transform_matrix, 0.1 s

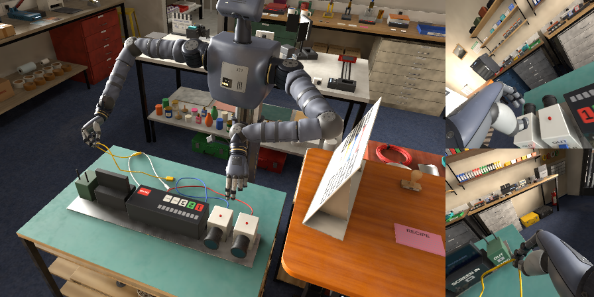R 519 -480 145, 47 67 -57, 82 -57 0, 0, tips 15 40 125, 25 48 125, 8 52 126, -10 43 56, -22 42 51. L 557 207 202, 32 13 -94, -87 -36 -34, 28, tips 15 -25 125, 24 -69 126, 6 -69 125, -10 -41 66, -21 -39 59. Base. Camera 1264 497 979, -72 -34 -60, -45 89 4
right matrix: 0.332 0.818 0.469 0.519 0.467 -0.575 0.672 -0.480 0.820 -0.004 -0.573 0.145; gripper: 0.000; thumb: 0.015 0.040 0.125; index: 0.025 0.048 0.125; middle: 0.008 0.052 0.126; ring: -0.010 0.043 0.056; little: -0.022 0.042 0.051
left matrix: 0.387 -0.867 0.315 0.557 -0.922 -0.364 0.131 0.207 0.001 -0.342 -0.940 0.202; gripper: 0.028; thumb: 0.015 -0.025 0.125; index: 0.024 -0.069 0.126; middle: 0.006 -0.069 0.125; ring: -0.010 -0.041 0.066; little: -0.021 -0.039 0.059
base: 0.000 0.000 0.000

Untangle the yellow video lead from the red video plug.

right matrix: 0.384 0.760 0.525 0.528 0.443 -0.650 0.617 -0.496 0.810 -0.005 -0.586 0.125; thumb: 0.017 0.063 0.116; index: 0.021 0.039 0.121; middle: 0.005 0.040 0.120; little: -0.021 0.042 0.051
left matrix: 0.387 -0.867 0.315 0.557 -0.922 -0.364 0.131 0.207 0.001 -0.341 -0.940 0.202; gripper: 0.029; little: -0.022 -0.039 0.059
